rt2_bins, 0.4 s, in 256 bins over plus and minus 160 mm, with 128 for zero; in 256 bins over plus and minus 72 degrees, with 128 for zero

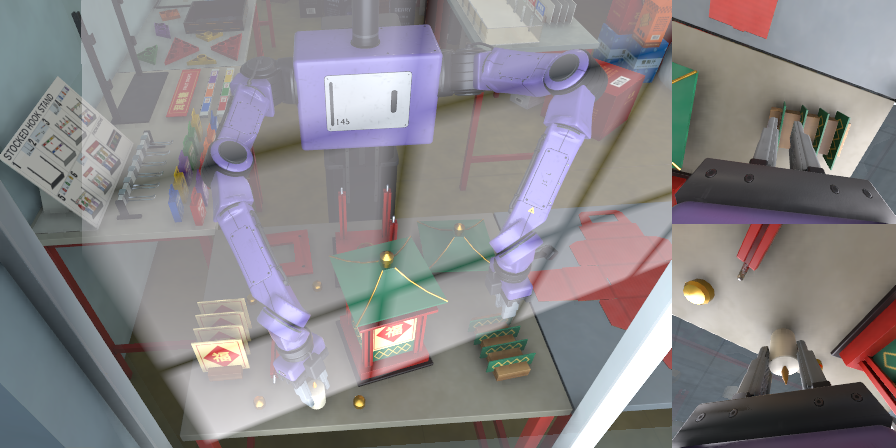R 683 -151 42, 17 20 -97, -76 66 0, 36. L 535 265 80, -2 11 -99, 99 15 0, 20. Base. Camera 1175 -92 971, -72 0 -69, 4 100 -4

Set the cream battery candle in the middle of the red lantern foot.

0 108 125 144 127 129 135 255 128 128 128 128 128 128 200 128 128 128
